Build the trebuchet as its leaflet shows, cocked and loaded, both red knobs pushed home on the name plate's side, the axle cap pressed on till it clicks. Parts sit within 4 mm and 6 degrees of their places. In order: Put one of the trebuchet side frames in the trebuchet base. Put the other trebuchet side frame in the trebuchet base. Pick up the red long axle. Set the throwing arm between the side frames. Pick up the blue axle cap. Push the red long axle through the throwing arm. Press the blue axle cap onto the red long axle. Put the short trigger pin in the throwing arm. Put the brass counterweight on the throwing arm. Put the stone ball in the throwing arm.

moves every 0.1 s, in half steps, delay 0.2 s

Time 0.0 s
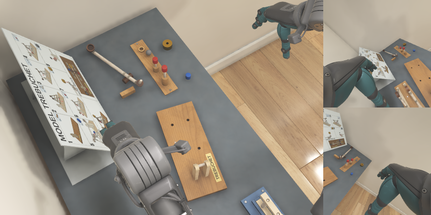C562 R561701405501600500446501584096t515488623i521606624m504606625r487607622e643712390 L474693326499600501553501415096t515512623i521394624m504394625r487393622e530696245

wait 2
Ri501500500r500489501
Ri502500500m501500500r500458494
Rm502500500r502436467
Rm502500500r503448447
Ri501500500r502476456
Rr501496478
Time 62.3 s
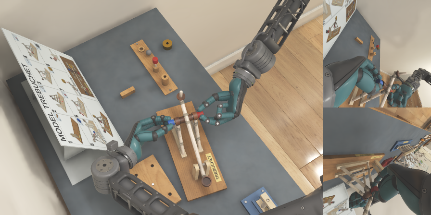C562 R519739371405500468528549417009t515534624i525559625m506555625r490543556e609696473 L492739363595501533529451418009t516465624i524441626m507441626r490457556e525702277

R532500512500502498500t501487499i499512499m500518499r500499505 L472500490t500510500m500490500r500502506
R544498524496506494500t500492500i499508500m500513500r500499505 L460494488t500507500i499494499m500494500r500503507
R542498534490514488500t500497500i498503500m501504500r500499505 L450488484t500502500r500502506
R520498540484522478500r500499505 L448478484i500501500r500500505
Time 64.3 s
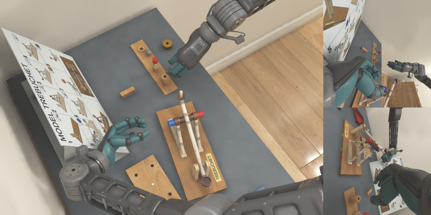C562 R500740413451585520449491414035t515522624i524571625m507572625r490540566e609696474 L476732358595501533529450418030t515476624i524431625m507430625r490460566e516694288

R452498550476536464500
R456504548478534466500
R462512544480530470500
R472534532484522478500
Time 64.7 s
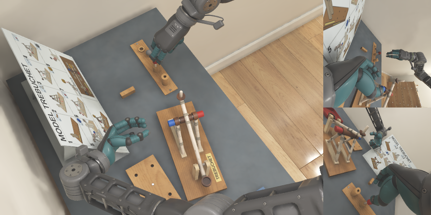C562 R491740423481598511426493433035t515522624i524571625m507572625r490540566e599694471 L476732358595501533529450418030t515476624i524431625m507430625r490460566e516694288

R480552522490516486500
R492552510494508492500
R498536504
R500518502
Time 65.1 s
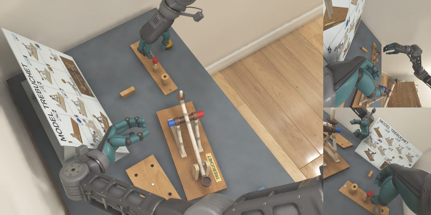C562 R485746430499600501415500447035t515522624i524571625m507572625r490540566e591694466 L476732358595501532529450418030t515476624i524431625m507430625r490460566e516694288

R500506500502500502500
hold
hold
hold
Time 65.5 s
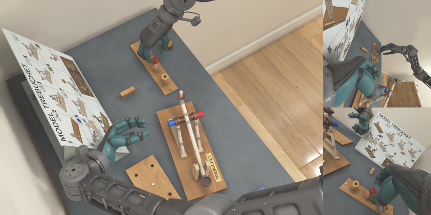C562 R484751430501600500415500448035t515522624i524571625m507572625r490540566e591696465 L476732358595501533529450418030t515476624i524431625m507430625r490460566e516694288

R496514500500500498500t500503500i500499500m500499500
R494526500t501512497i499495499m500495498r500500499
R496526498t500504500i500498500m500498500r500500501 L500500500
R500518500t501512497i499494499m499494498r500500498
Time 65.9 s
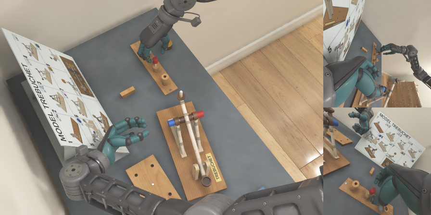C562 R484752430501600500414501448034t515522624i524571625m507571625r490540566e590696464 L476732358595501533529450418030t515476624i524431625m507430625r490460566e516694288

Rt500499500i501500500m500500501r500500501
R500504500t501509498i500495499m500495499r500501498
Rt499493502i501502501m500502501r500500501
hold
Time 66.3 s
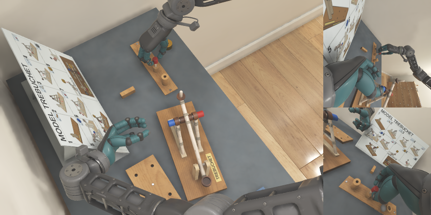C562 R484756430501600500414501448018t516533622i523566624m506566624r490540565e590697463 L476732358595501533529450418030t515476624i524431625m507430625r490460566e516694288

hold
Rm500501501
hold
hold
